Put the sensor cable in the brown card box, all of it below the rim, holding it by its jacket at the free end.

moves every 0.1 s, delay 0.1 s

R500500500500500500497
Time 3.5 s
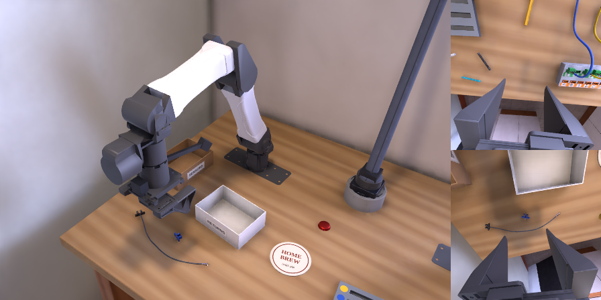C538 R473658406502600501578499437075 L587660313499600501578501437075

R500501499500503500500
R501502497500507501493
R503504493500515501500
R504507489501524501493
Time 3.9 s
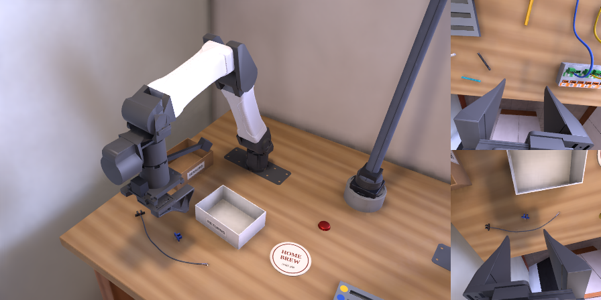C538 R474658405502600501574499433059 L587660313499600501578501437075

R505511484501532501500
R507515481501539501492
R507518478501543501500
R508521476501545501492
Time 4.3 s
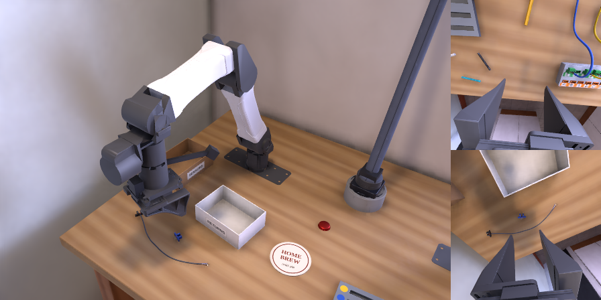C538 R475660401501600499549499413043 L587660313499600501578501437075

R510525475501546501500
R511528473501547501493
R511532470501547501500
R510536467501545501500
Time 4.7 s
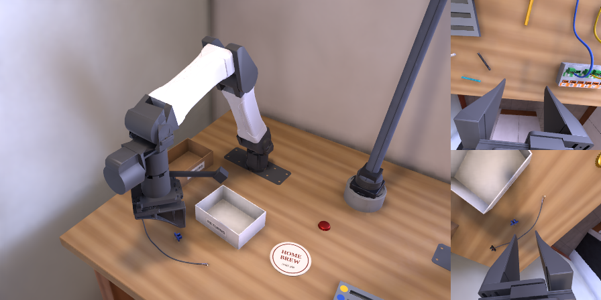C538 R479665394501600499511499401035 L587660313499600501578501437075

R509538467501537501500
R507538470501528500500
R505533476
R502524484501512501497
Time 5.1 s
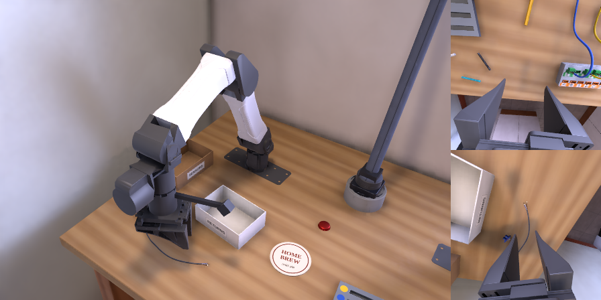C538 R481674387501600499486499401035 L587660313499600501578501437075

hold
hold
hold
R501509500502501500500
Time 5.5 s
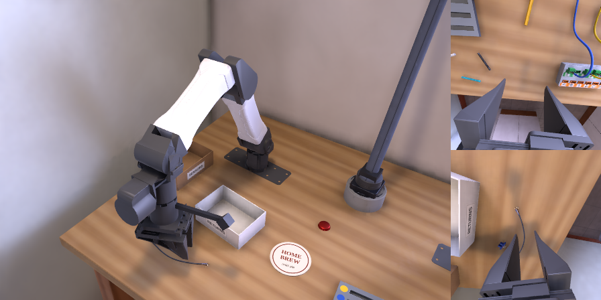C538 R481674385500600498482498402032 L587660313499600501578501437075

hold
hold
R503517504502500500497
R505525507
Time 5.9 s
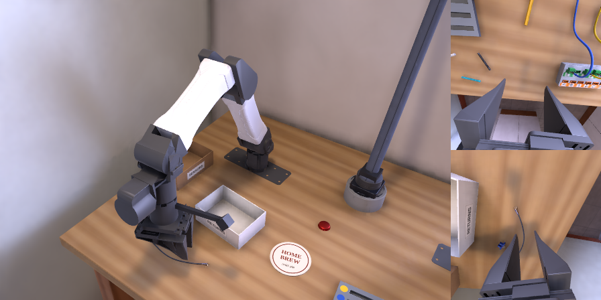C538 R481675385500600498482498402029 L587660313499600501578501437075

R505533508
R504535506
R500532499
R498530495
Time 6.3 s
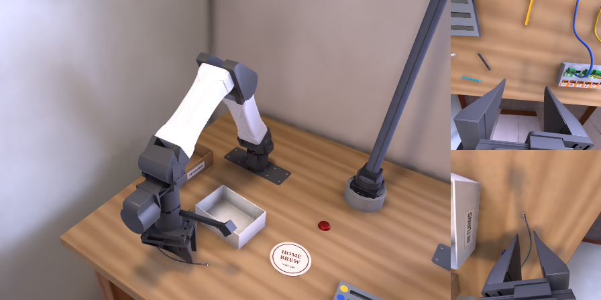C538 R483683387501600500482500402029 L587660313499600501578501437075

R498526495499500501497
hold
hold
R500516498501500500474
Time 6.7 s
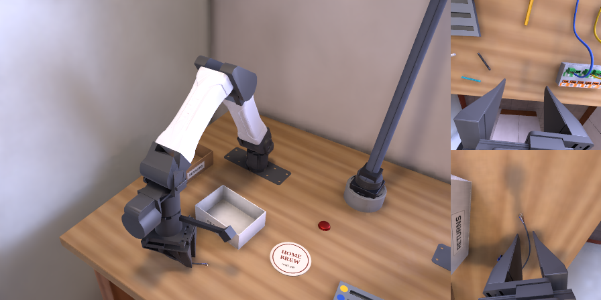C538 R482685387500600499482499402027 L587660313499600501578501437075

hold
hold
hold
R498515492
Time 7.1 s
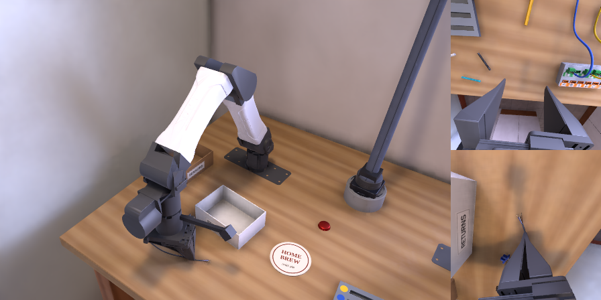C538 R483685388501600501482502402000 L587660313499600501578501437075

hold
hold
hold
hold
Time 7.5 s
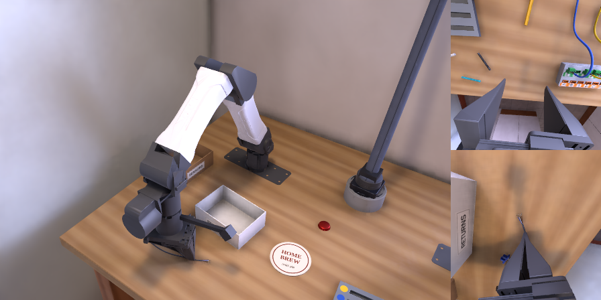C538 R483685388501600501482502402000 L587660313499600501578501437075

hold
hold
hold
hold
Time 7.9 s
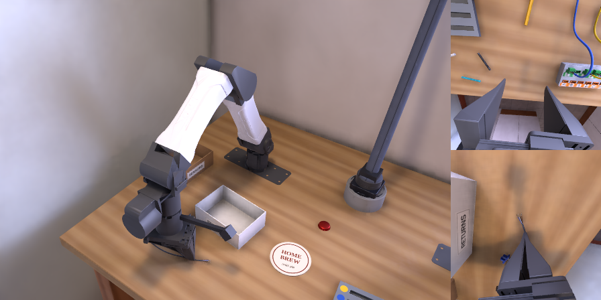C538 R483685388501600501482502402000 L587660313499600501578501437075

hold
hold
hold
hold
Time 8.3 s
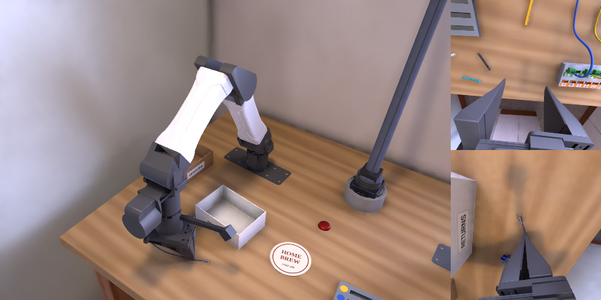C538 R483685388501600501482502402000 L587660313499600501578501437075

hold
hold
hold
hold
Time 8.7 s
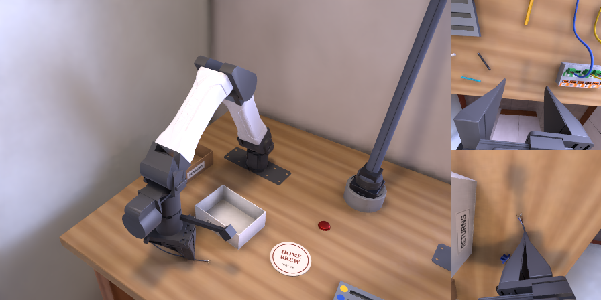C538 R483685388501600501482502402000 L587660313499600501578501437075

hold
hold
hold
hold
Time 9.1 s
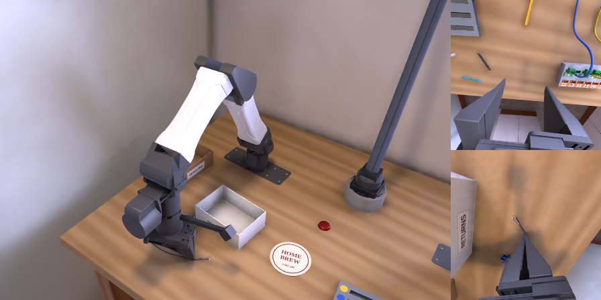C538 R483685388501600501482502402000 L587660313499600501578501437075

hold
hold
hold
hold
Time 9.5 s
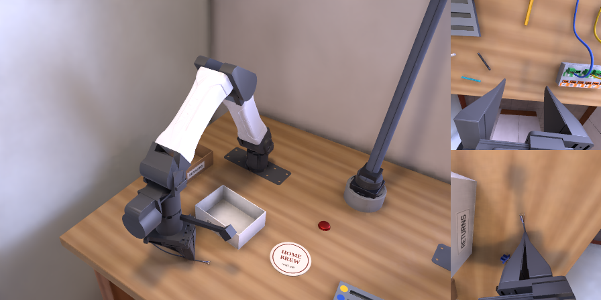C538 R483685388501600501482502402000 L587660313499600501578501437075

hold
hold
hold
hold
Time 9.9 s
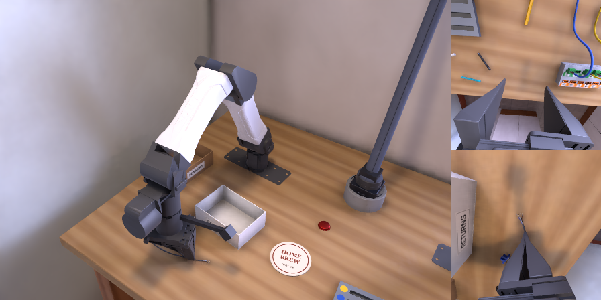C538 R483685388501600501482502402000 L587660313499600501578501437075

hold
hold
hold
hold
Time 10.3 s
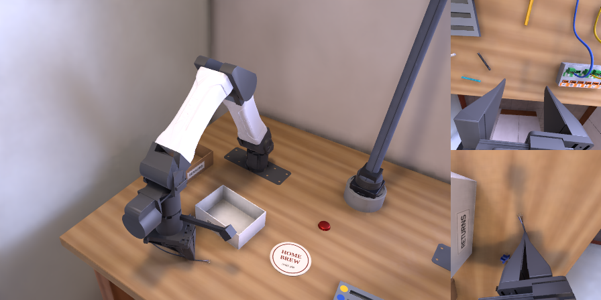C538 R483685388501600501482502402000 L587660313499600501578501437075

hold
R498505493
R497492494
R496472497498498501500
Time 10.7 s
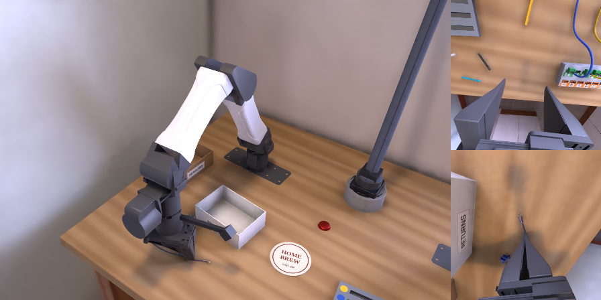C538 R483685388501600501482501402000 L587660313499600501578501437075

R494450499498494501500
R491428504497487502500
R488412511495479504500
R482408523492472508500
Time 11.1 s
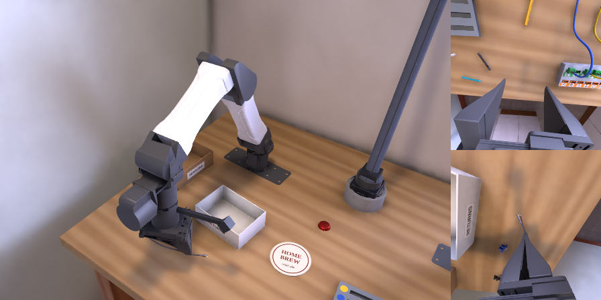C538 R479669386498600497492497400000 L587660313499600501578501437075

R476413536490467512500
R469426548492462514500
R463440556495458516500
R457453560499455517500
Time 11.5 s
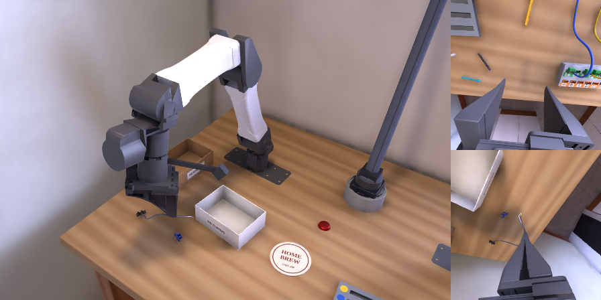C538 R471650396488598486518488402000 L587660313499600501578501437075

R453462564502453518500
R455469567506453517500
R458471566507455517500
R464460559506460520500
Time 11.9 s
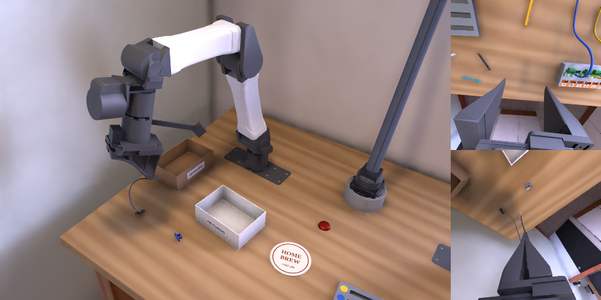C538 R458642414480597484552497415000 L587660313499600501578501437075

R471446551503466523500
R486432544498474526500
R501422540494483528500
R513423540493489527500
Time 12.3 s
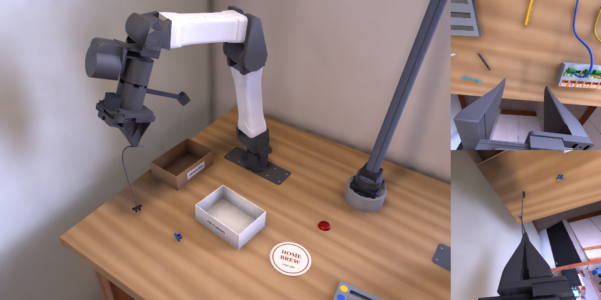C538 R451625429461589477571513431000 L587660313499600501578501437075

R522432541493494524500
R529454551498497518500
R535477562504499512500
R542499572510501506500
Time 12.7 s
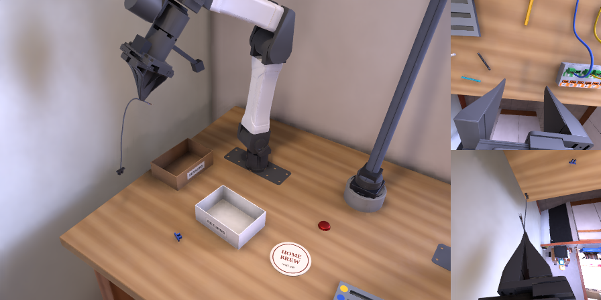C538 R458609442443578472567524430000 L587660313499600501578501437075

R545513576514501503500
R545516573515501502500
R542515567516500502500
R536513557515499502500
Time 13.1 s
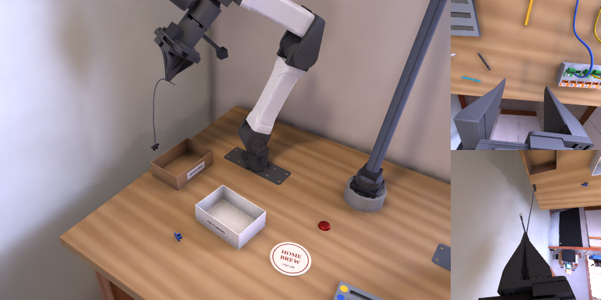C538 R471612464438577486560536429000 L587660313499600501578501437075

R529511546515498502500
R522510535513497501500
R517508526511497500500
R510506516
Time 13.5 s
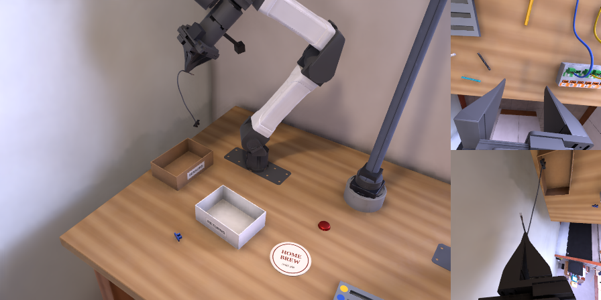C538 R479614478435576499556548432000 L587660313499600501578501437075

R506505508
hold
hold
hold
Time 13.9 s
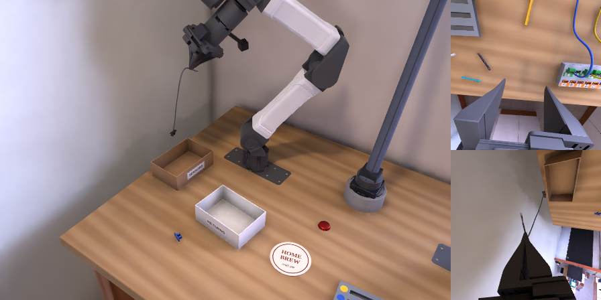C538 R480614479435576500558550435000 L587660313499600501578501437075

hold
hold
hold
R503504500500499498500
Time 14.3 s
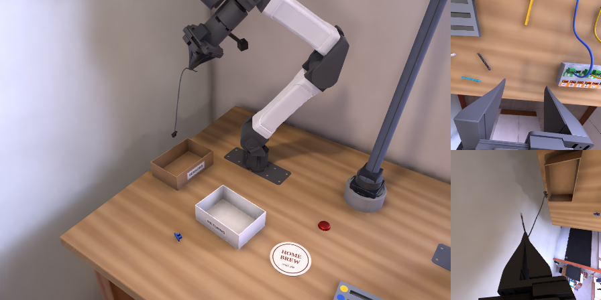C538 R479614479435576499558550435000 L587660313499600501578501437075

hold
hold
hold
hold
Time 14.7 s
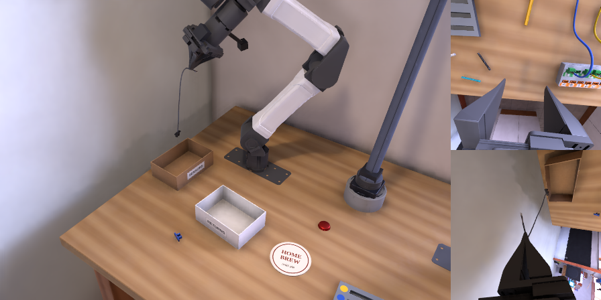C538 R479614479435576499558550436000 L587660313499600501578501437075

hold
hold
hold
hold
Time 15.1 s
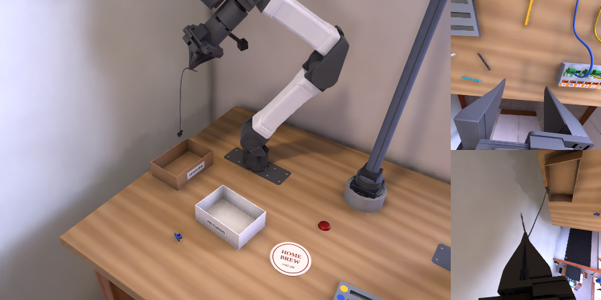C538 R479614479435576499558550436000 L587660313499600501578501437075

hold
hold
hold
hold
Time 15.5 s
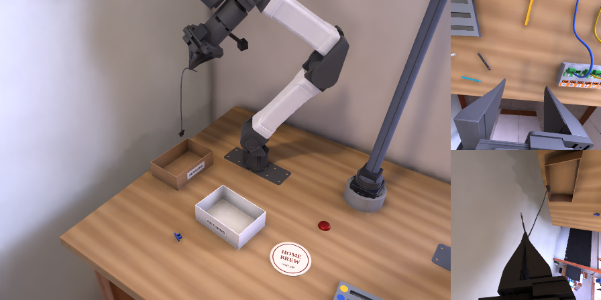C538 R479614479435576499558550436000 L587660313499600501578501437075

hold
hold
hold
hold
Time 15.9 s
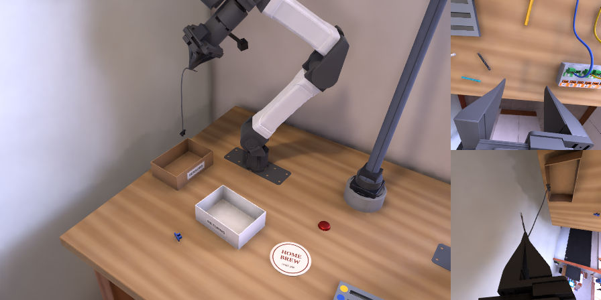C538 R479614479435576499558550436000 L587660313499600501578501437075

hold
hold
hold
hold
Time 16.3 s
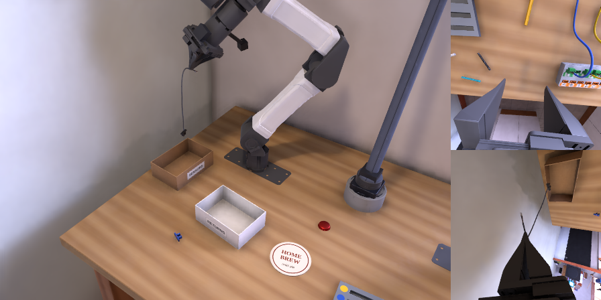C538 R479614479435576499558550436000 L587660313499600501578501437075

R503504499
hold
R504509499500499496500
R505520500500499493500
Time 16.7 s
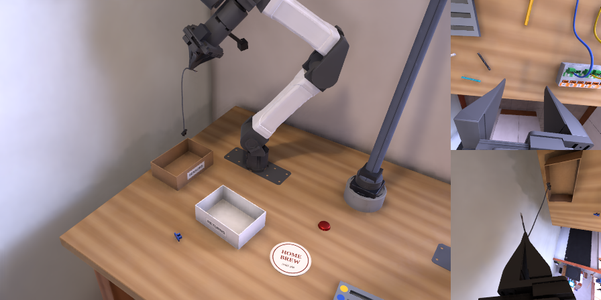C538 R479614479435576499558550436000 L587660313499600501578501437075

R508533500500499488500
R510545499500499483500
R511551498500499480500
R511553497501499478500
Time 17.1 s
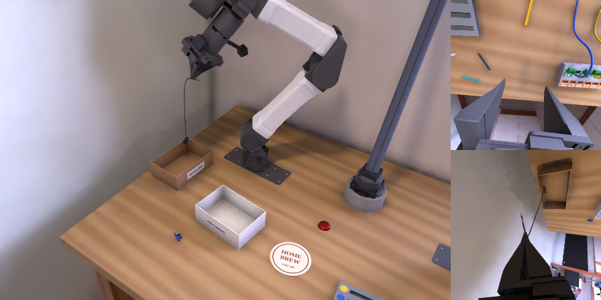C538 R481624479445583498564541435000 L587660313499600501578501437075

R506551494501499476500
R496546489500500474500
R485539483500500473500
R478534479501501474500
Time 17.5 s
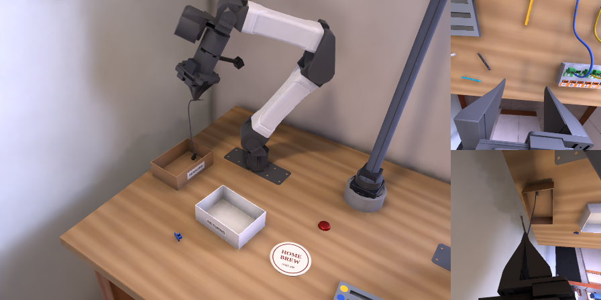C538 R480639475471596496575521438000 L587660313499600501578501437075

R477530477502502476500
R479526479503503480500
R482517483503503487500
R488509490
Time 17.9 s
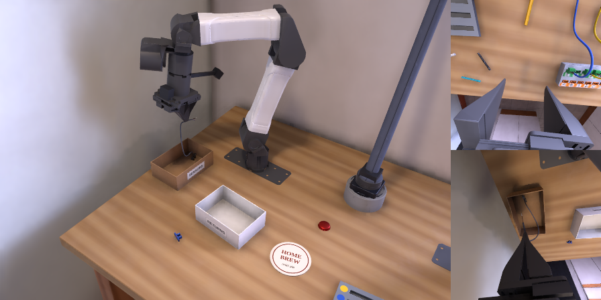C538 R475648470493600497579504438000 L587660313499600501578501437075

hold
R495498499
R496496499501502502500
hold
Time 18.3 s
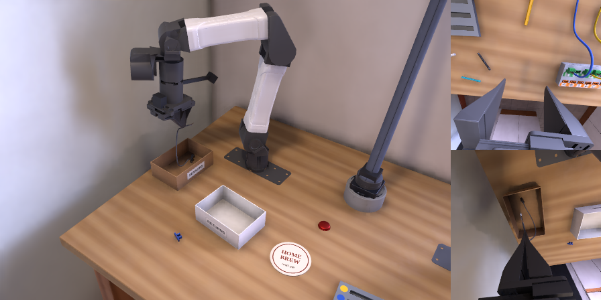C538 R474650469496600498578502437000 L587660313499600501578501437075

hold
hold
R495497500
hold
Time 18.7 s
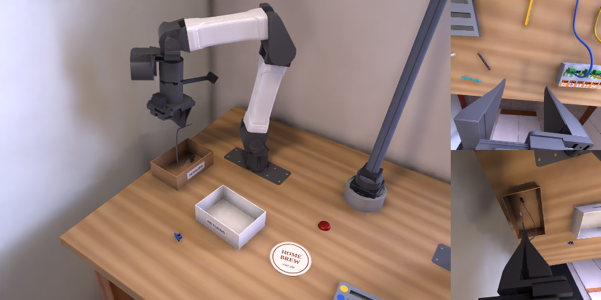C538 R474649469496600498577502436000 L587660313499600501578501437075

R495498500501500501500
R495505503501500499500
R495514507502499496500
R495527511
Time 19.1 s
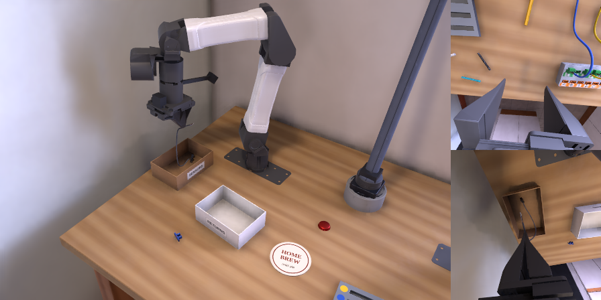C538 R474650469497600498577501436000 L587660313499600501578501437075

R495539514502498496500
R497549513
R494551509
R491551503
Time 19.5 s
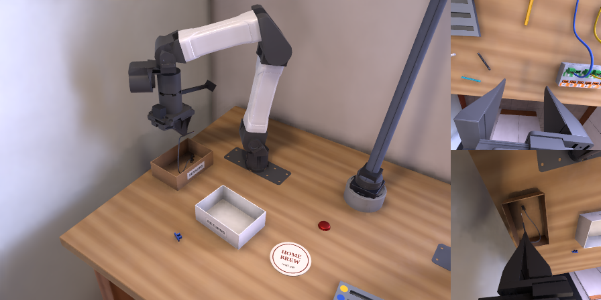C538 R475663472503600499577497437000 L587660313499600501578501437075

R489549501
R488546500
R489542501
R489538501
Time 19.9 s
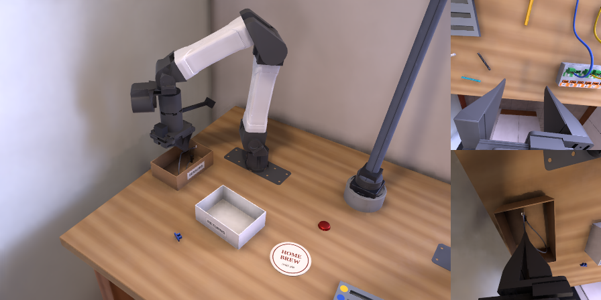C538 R475674472503600499578497437000 L587660313499600501578501437075

R490533501
R491525500
hold
hold
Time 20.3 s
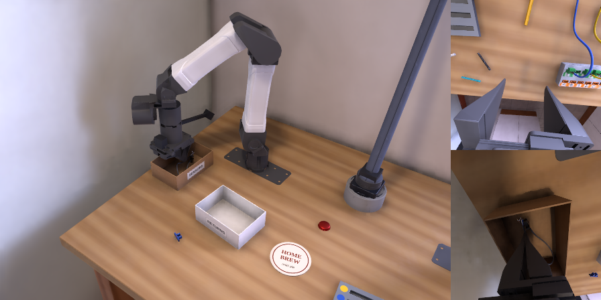C538 R473682472501600499578499437000 L587660313499600501578501437075

hold
hold
hold
hold
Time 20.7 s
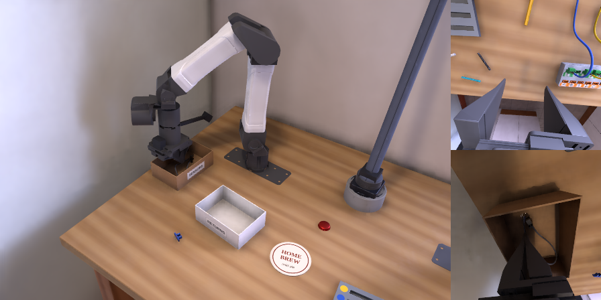C538 R472682471499600499578500437000 L587660313499600501578501437075

hold
hold
hold
R505504501501500499518
